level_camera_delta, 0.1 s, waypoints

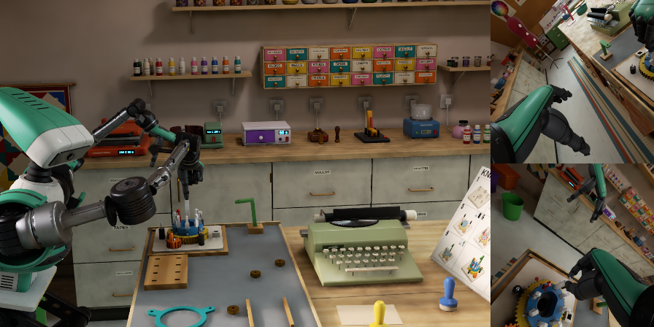R -194 543 1884, -1 100 5, -6 -5 100, 0, tips 15 37 124, 16 57 126, 6 45 63, -10 43 56, -22 42 51. L -273 501 2129, 0 100 -1, -100 0 -8, 96, tips 15 12 123, 21 -106 124, 4 -106 125, -13 -107 122, -28 -104 102. Base. Camera 701, 0 23 97, 100 2 0

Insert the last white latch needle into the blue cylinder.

R499507500500499500500t501513496i503487495m500500500r500500500l501499501 L500500500501500500500 B500500500
